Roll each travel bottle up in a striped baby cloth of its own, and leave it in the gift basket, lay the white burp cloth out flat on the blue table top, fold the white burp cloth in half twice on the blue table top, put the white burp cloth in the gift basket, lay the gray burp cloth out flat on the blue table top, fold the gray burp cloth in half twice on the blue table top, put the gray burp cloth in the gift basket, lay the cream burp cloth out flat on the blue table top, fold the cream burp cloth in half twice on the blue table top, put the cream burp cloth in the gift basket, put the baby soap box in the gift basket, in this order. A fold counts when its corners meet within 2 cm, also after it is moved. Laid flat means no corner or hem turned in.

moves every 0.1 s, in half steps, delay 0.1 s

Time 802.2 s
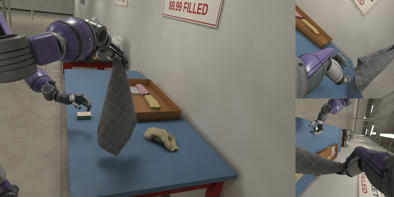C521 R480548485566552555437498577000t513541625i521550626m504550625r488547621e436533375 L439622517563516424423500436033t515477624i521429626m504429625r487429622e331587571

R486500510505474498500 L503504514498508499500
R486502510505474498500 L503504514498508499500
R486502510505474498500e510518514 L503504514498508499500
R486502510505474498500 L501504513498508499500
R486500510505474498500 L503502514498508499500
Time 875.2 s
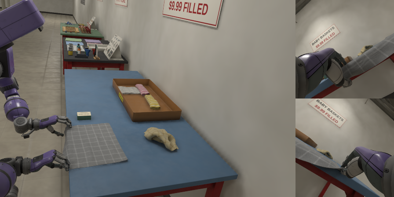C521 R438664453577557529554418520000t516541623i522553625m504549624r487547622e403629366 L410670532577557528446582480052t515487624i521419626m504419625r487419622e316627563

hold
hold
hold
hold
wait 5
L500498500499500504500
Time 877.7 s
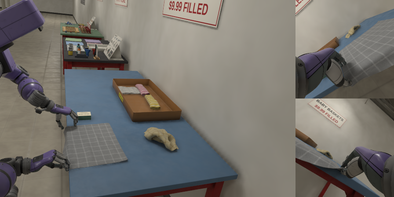C521 R438664453577557529554418520000t516541623i522553625m504549624r487547622e403629366 L414662534520598508408522466052t515487624i521419626m504419625r487419622e327612575

L526484510488500534500t501495500i500503500m500501500e550490508
L534484512489500530500t500498500i500502500m500502500r500502500e556492506
L547486517492500521500t500497500i500502500m500501500r500503500
L556492521t500493499i500505499m500503500r500504500
L564494524497500501500t500497500i500503500m500504500
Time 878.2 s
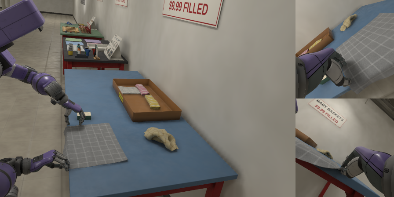C521 R438664453577557529554418520000t516541623i522553625m504549624r487547622e403629366 L424658538499600500406499465044t515482624i521423625m504422625r487422622e340611576

L564498524t500496500i500503500m500502500r500504500
L563498525500500500500t500500501m500501500
L563500525t500499500r500504500
L563504525t500493499i500505499m500503500
L561510525t500498500i500504500m500504500r500502500
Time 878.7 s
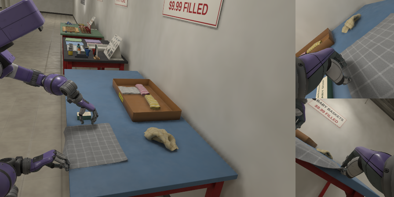C521 R438664453577557529554418520000t516541623i522553625m504549624r487547622e403629366 L440658544498600499406498466036t515477624i521427625m504425625r487428622e351614572

L554514522500498500500i500502500m500504500e536502488
L544514518t500498500i500501500m500501500r500501500
L533512514t499500500m500501500
L523512508t500496499i500502500
L512506507t500501500i500500501m500502500
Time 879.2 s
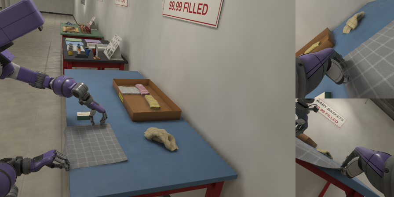C521 R438664453577557529554418520000t516541623i522553625m504549624r487547622e403628366 L451662549498600499406498465030t515475624i521431625m504429625r487429622e359615569

Li500499500
Li500499500
hold
hold
L500504500
L500508500
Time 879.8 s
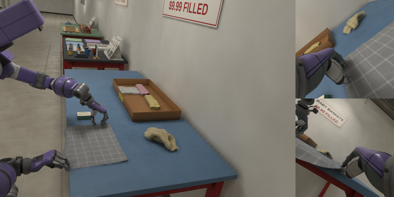C521 R438664453577557529554418520000t516541623i522553625m504549624r487547622e403628366 L452662549498600499406498465031t515476624i521430625m504430625r487429622e359615569

L500510500
hold
L498506499
hold
L502504501
L506504502m500499501
L508504501
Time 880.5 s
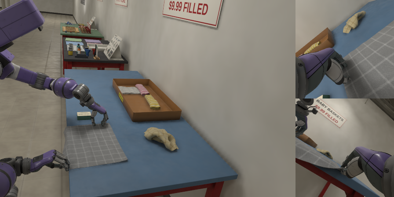C521 R438664453577557529554418520000t516541623i522553625m504549624r487547622e403628366 L452663549499600499406499465030t515476624i521431625m504431625r487429622e359616569

L512504502t500501500m500498501
L516504504i500498500
L518504504m500497501
L518504504i500497501m500496501
L515502506i500497501
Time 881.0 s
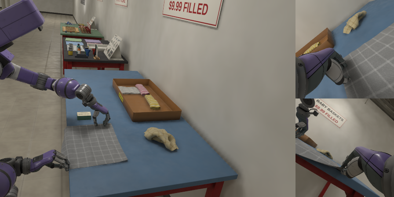C521 R438664453577557529554418520000t516541623i522553625m504549624r487547622e403628366 L456663550499600499406498465030t515477624i521431625m504431625r487429622e362616568

L514502503m500496501
L512504502i500497500
L508504501
L506504502
hold
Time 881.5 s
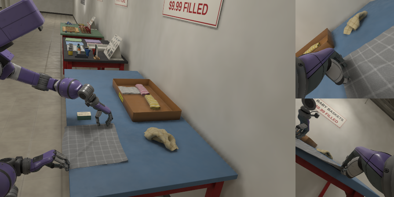C521 R438664453577557529554418520000t516541623i522553625m504549624r487547622e403628366 L459663551499600499406498465033t515477624i521429625m504429625r487429622e364616567

L501502503
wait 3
L502502501t500501500m500497501r500499500
L504502500500502500500
L510504497
L512504496500504500500i499500501
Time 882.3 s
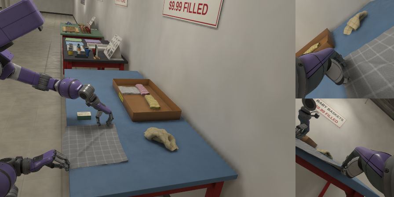C521 R438664453577557529554418520000t516541623i522553625m504549624r487547622e403628366 L460663551499600499406499466034t515477624i521428625m504429625r487428622e365616566

L515502495
L517504495499504502500
L517504495499506502500i500499500
L519504494500506500500i501498500
L517504494500506500500
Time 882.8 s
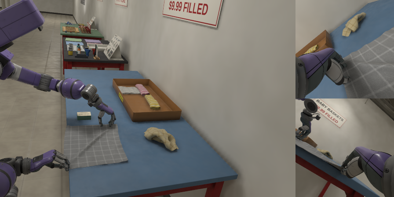C521 R438664453577557529554418520000t516541623i522553625m504549624r487547622e403628366 L463663550498600499405498469034t515477624i520429626m504428625r487428622e369616565

L515504495i501498500
L510502497
L507504498500502500500
L504504500
hold
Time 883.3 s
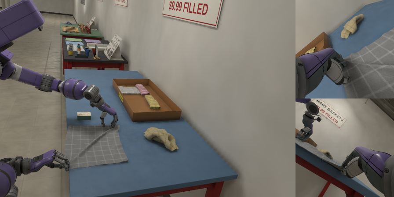C521 R438664453577557529554418520000t516541623i522553625m504549624r487547622e403628366 L466663549499600500404499471034t515477624i521428626m504428625r487428622e371616563

hold
Li500499500
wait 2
L496494500499500502500t500501500i500498500r500499500
L489484500499498502500t500503500i500497500m500496501r500498500
L478476501i500498500m500498500
L465474496500498500500t500503500r500497500
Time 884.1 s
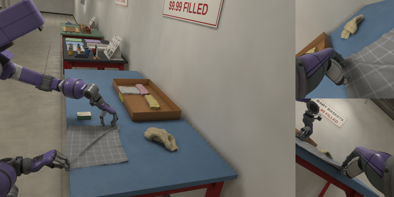C521 R438664453577557529554418520000t516541623i522553625m504549624r487547622e403628366 L464660549498600499404498471039t515480624i521426626m504425626r487427622e369615565

L448482491500496500500m500500499
L437492485t501502500i500498500m500499499r500497500
L432496481500498500500
L430498481500498500500t500502500i500498500m500498500r500498500
L431498479t500502500
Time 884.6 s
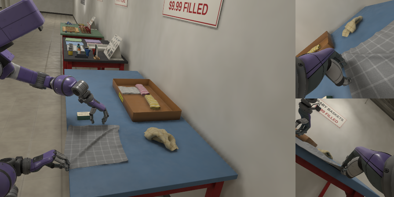C521 R438664453577557529554418520000t516541623i522553625m504549624r487547622e403628366 L446657545499600500405499468044t515483624i521423626m504424625r487423622e357615570

L431500479t500503500i500498500m500497500r500498500e453490519
L432500477500498500500e453488519
L432500477t500502500i500498500m500498500r500498500
L431500479t500502500i500498500m500498500r500498500
L431502479501498498500t500502500i500498500r500498500
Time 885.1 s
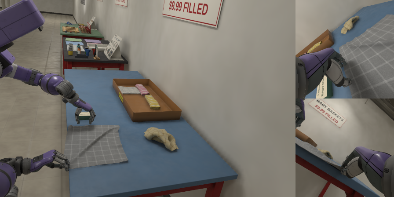C521 R438664453577557529554418520000t516541623i522553625m504549624r487547622e403629366 L430657540500600500406500467049t515485624i521421626m504421625r487420622e344612575

L437506481504498489500
L442512483508498477500i500499500m500499500r500499500
L452514485510498472500t500501500
L460516487511500470500i500499500r500499500
L471516492512500468500
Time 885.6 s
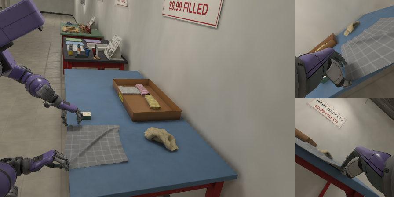C521 R438664453577557529554418520000t516541623i522553625m504549624r487547622e403628366 L416660536519598507408521466053t515487624i521419626m504419625r487419622e328611575

L477518492512498468500
L481518493512498468500
L485518494512500468500e473514488
L489518496512500466500
L490518498512500466500
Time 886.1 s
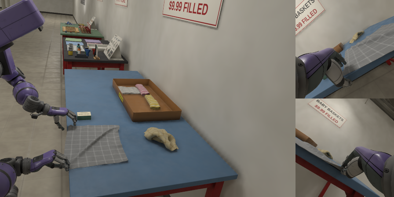C521 R438664453577557529554418520000t516541623i522553625m504549624r487547622e403629366 L413664534547587517419550469053t515487624i521419625m504419625r487418622e319615572

L490516498512500468500
L492516497512500468500
L495516496512500473500
L495514496511500476500
L496510499507500481500
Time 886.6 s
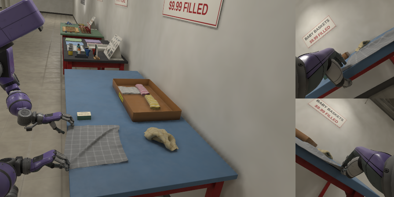C521 R438664453577557529554418520000t516541623i522553625m504549624r487547622e403629366 L411667534567569525435572476053t515487624i521419625m504419625r487418622e315622566

L498508499505500487500
L500504500503500492500
hold
hold
L499502502
L499508502
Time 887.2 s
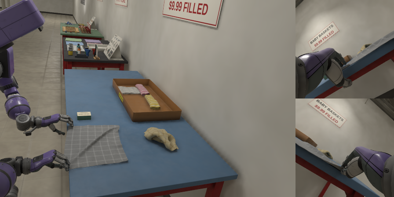C521 R438664453577557529554418520000t516541623i522553625m504549624r487547622e403629366 L411668534572564527440577477053t515487624i521419625m504419625r487418622e315624565

L500514500
L501514498
L500510500
L500508500
hold
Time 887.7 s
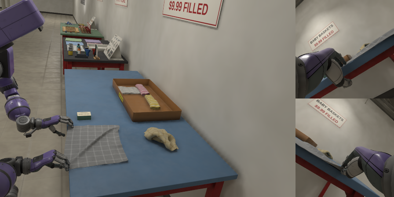C521 R438664453577557529554418520000t516541623i522553625m504549624r487547622e403629366 L411671534572564527440577478055t515487624i521417625m504418625r487418622e315625564

hold
Li499503500
L502506501
Lm500502501
Li500504500m500503501
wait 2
L499504502i500505500m500504500
L498500499m500504499
L496500499m500505499
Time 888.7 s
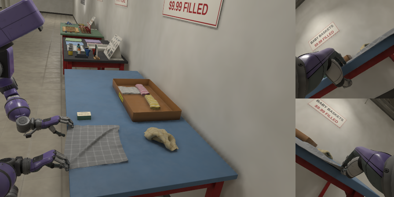C521 R438664453577557529554418520000t516541623i522553625m504549624r487547622e403629366 L411671534572564527440577478055t515487624i521417625m504417626r487418622e315625564

L492502497
L489504496i500504499
L487504495
L487504495
L487504495i500504500m501503499
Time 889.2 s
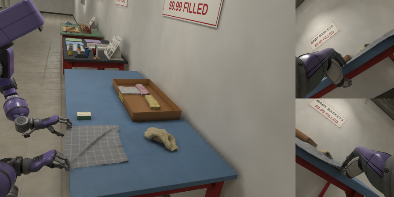C521 R438664453577557529554418520000t516541623i522553625m504549624r487547622e403629366 L409670533572564527440577477053t515487624i521419625m504419625r487418622e314625564

L489504496
L491504497
L492504497m500503500
L494504498
L496504499
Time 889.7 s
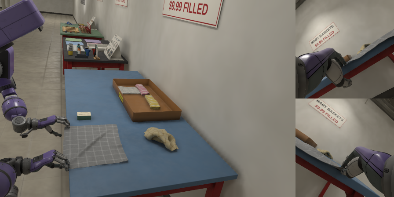C521 R438664453577557529554418520000t516541623i522553625m504549624r487547622e403629366 L407670532572564527440577477053t515487624i521419625m505419625r487418622e313624564

Li500504501
hold
Lm499503500
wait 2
L502502501501500496500t500499500i500502499m500501500r500504500
L501500503503500491500t500494500i500503499m500502500r500506500
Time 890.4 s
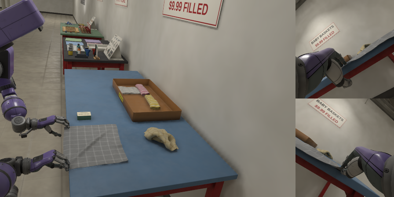C521 R438664453577557529554418520000t516541623i522553625m504549624r487547622e403629366 L407670532574562527442579478052t515487624i521420626m504420625r487420622e313625563

L503500503504500489500t500498500m500502500r500502500
L502500501505500487500t500496500i500505500m500505500r500504500
L503500499505500487500t500496500i500505500m500505500
L502500501505500487500i500504500m500505500r500506500
L502500501505500487500t500496500i500505500m500505500
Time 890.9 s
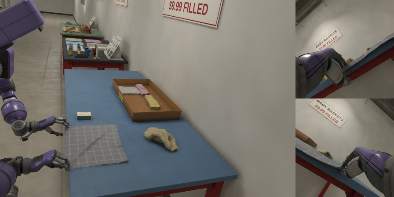C521 R438664453577557529554418520000t516541623i522553625m504549624r487547622e403629366 L407670532580553530451585481041t515481624i521425625m504425625r487426622e313627561

L500498500505500487500t500496500i500505500m500505500r500505500
L502496501t500496500i500505500m500506500
L504496501t500496500i500505500m500506500r500505500
L504494501t500496500i500505500m500506500r500504500
L504494501t500496500i500505500m500506500r500506500
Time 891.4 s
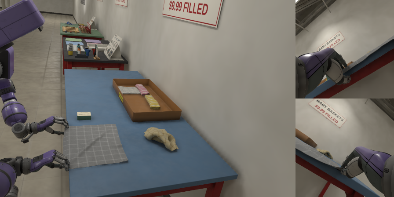C521 R438664453577557529554418520000t516541623i522553625m504549624r487547622e403629366 L408668533583547531456588483026t515475624i521433625m504433626r487434622e313629560

L504494501t500496500i500505500m500505499
L504496501t500496500i500505500m500506499r500505500
L502496501t500496500i500504500
L502496501t500496500i500503500
Lt500499500m500501500
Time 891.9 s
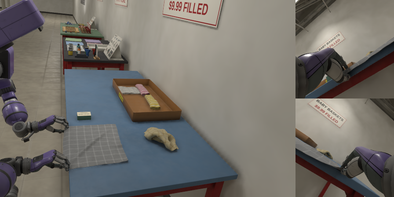C521 R438664453577557529554418520000t516541623i522553625m504549624r487547622e403629366 L409667533583547531456588483015t515469624i521439626m504439625r487440622e313628561

Lt500493498i500505498m501503499r500506500
Lt501487496i500509497m501505498
Lt501484495i499511497m500506498
Li499509497
Lr500501499
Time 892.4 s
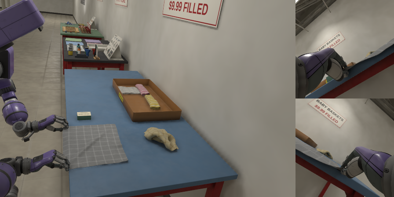C521 R438664453577557529554418520000t516541623i522553625m504549624r487547622e403629366 L409666533583547531456588483000t516457621i520443625m504441625r487445622e314628561

Lt501497499i500507498r500502500
Lt500499500i500505499
Lt500502501i500504499m501503500r500501500
Lt500503501i500503499
Lt500503501r500501500
Lt500503501i500502500
hold
Lt500502501r500502499
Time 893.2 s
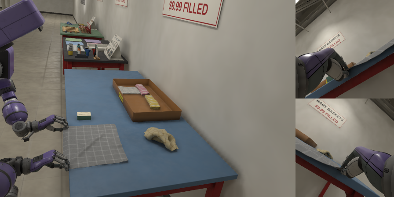C521 R438664453577557529554418520000t516541623i522553625m504549624r487547622e403629366 L409666533583547531456588484006t515463624i521443626m505442625r487447622e313628561

Lt500502501
L500502500t500497499i500504498m500503499
L498498499t500495498i500505498r501502499
L498496499
L498494499t500496499i500504499m500503499
L498494499t500496499i500504499
L498492499t501495499
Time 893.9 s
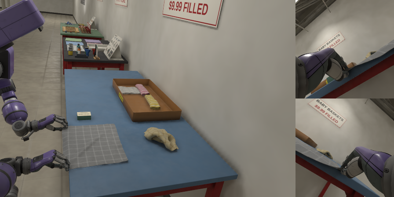C521 R438664453577557529554418520000t516541623i522553625m504549624r487547622e403629366 L408665533583547531456588483000t515460622i521446624m504445625r488449621e313627562

L500492500t501494498i499505498m500502499
L500494500t501493498m500502499
L500496500t501492497i499506498m500503499r500501500
Lt501491497i500507498
Lt501490496i500508497
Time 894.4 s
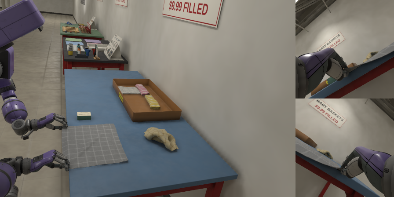C521 R438664453577557529554418520000t516541623i522553625m504549624r487547622e403629366 L408664533583547531456588483000t515459622i521446625m504447624r488449621e313626562

Lt502489496i499509497m500503499r500501499
Li499509497
hold
Lt502488496m500503499
R502500501 L502500501
R506494502499500502500 L506494502499500502500
R511486504499500504500 L511488504498500506500i499510496m500504498
R517478506497500508500 L518478509496500511500
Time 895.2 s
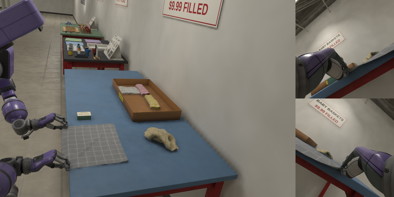C521 R439663454576558529554418520000t516541623i522553625m504549624r487547622e403628365 L409663533582548531455588483000t515458623i521446625m504447625r488451620e313626563

R524472509497500509500 L524470511494500517500t502488495
R529466513496500511500e525480501 L530464511492500521500
R535462515495500513500 L536460513492500523500
R538460514494500515500 L539460515492500523500
R538460514494500517500 L539458515492500523500
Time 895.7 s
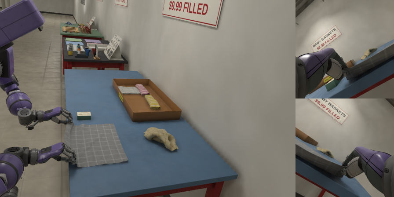C521 R446655457570566526562425523000t516541623i522553625m504549624r487547622e409623365 L416655536573563527441578478000t515458623i521446625m504448624r488451620e316619568

R538458514493500519500 L539458516492500523500
R539460515492500521500 L539460516492500523500e536472524
R539462515492500521500 L539462515491500524500
R541462515492500523500 L541462515490500526500
R539462515492500523500 L539462515488500526500
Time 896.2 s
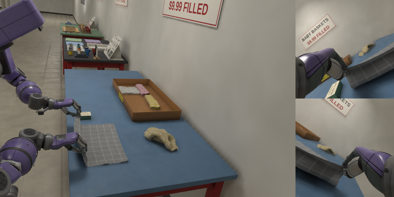C521 R457644461555581521576441528000t516541623i522554625m504549624r487547622e418616367 L427644540555580521425559472000t515458623i521446625m504448624r488451620e326613574

R538462514491500524500 L539462516488500526500
R539464516490500526500e544466525 L539464515490500526500
R537472516490500526500 L538472514491500524500
R538480514490500526500 L538480514491500524500
R538488514490500526500 L539490516490500526500
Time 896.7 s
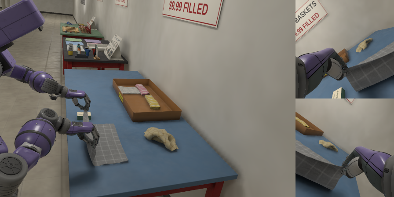C521 R465636464538591514586460532000t516542623i522554625m504549624r487547622e428609374 L436637543538591514414541468000t515458623i521446625m504448624r488451620e339610576

R539500515490500526500 L539502515490500526500
R539512515491500524500 L539512515488500526500
R541522515491500524500 L541520515488500526500
R541528517490500526500 L541526515490500526500
R541530515491500524500 L541532515491500524500e554498486
